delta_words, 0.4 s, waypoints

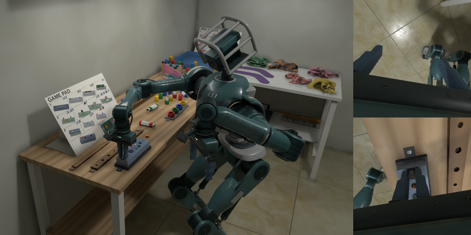R -200 778 1174, 0 100 0, -92 0 39, 13. L 107 601 864, 0 100 0, -37 0 93, 110. Base. Camera 838, 2 44 90, 100 -5 0

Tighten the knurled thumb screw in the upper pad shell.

R right 1 cw 51 close 13 L right 0
